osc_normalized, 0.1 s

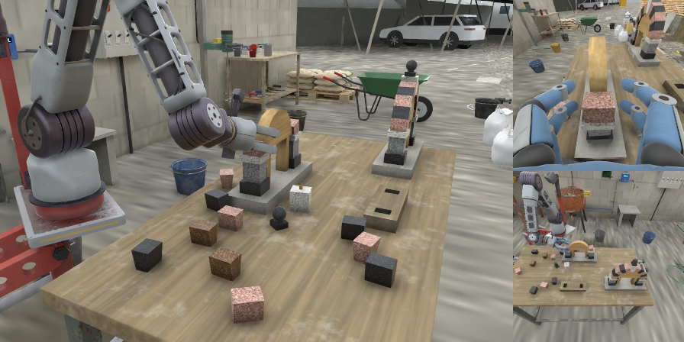R 683 -269 160, 81 47 -35, 49 -87 -1, 65, tips 18 -41 146, 18 41 146, -18 42 146, -18 -42 146. Base. Camera 174 -1028 423, 52 78 -35, 83 -56 0

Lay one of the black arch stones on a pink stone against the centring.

[-0.012, -0.007, 0.018, 0.000, 0.000, 0.000, -0.04, 0.000, 0.000, 0.000, 0.000, 0.000, 0.000, 0.000, -0.007, -0.001, 0.000, 0.000, 0.000, 0.000, 0.000, 0.000]
